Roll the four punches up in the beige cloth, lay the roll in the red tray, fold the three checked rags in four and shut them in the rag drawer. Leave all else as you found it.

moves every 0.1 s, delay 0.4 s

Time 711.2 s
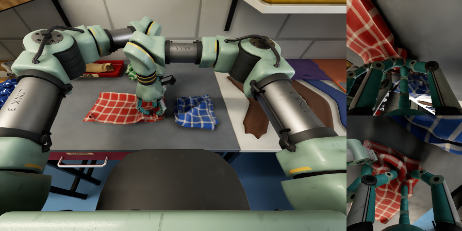C552 R481603339500600502492502400039t500472647i524513647m476514646e551545328 L483603360504594467515532593002t500509643i508496642m493496641e433542328 E500552

hold
hold
hold
R501498499500508500500
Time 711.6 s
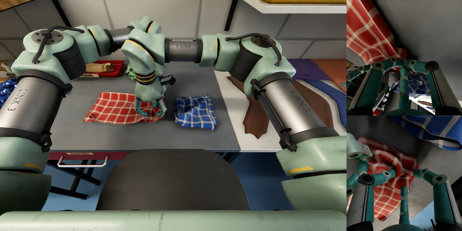C552 R481602337500600500492500400046t500469647i527516647m473515646e551544328 L483603360504594467515532593002t500509643i508496642m493496641e434542328 E500552

R502498500500516500500
R502497500500521500500
R502498500500523500500
R502498500500523500500e499510501
R502498500500523500500
R502498500500523500500
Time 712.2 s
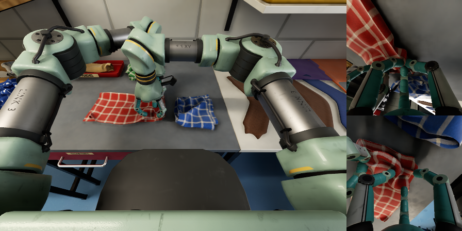C552 R482601337500600500482500402046t500469647i527516647m473515646e551545328 L483603360504594467515532593002t500509643i508496642m493496641e434542328 E500552

R502497500500522500500
R502498499500521500500
R502498499500520500500
R501498499500520500500
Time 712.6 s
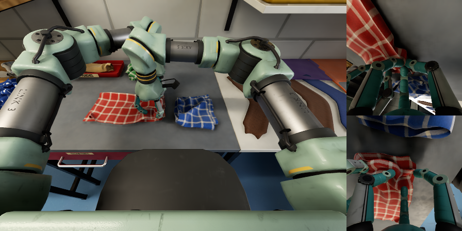C552 R482601337500600500457500410046t500469647i527516647m473515646e551547329 L483603360504594467515532593002t500509643i508496642m493496641e434542328 E500552

R501498500501519500500
R501498500501518500500
R502498500500517500500
R502498499500517500500
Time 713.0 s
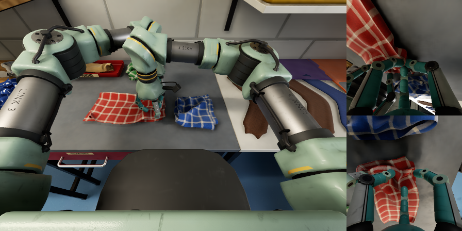C552 R482601337500600500437500422046t500469647i527516647m473515646e552549329 L483603360504594467515532593002t500509643i508496642m493496641e434542328 E500552

R502499500500516500500
R501499499500515500500
R501499500500514500500
R501498499500513500500
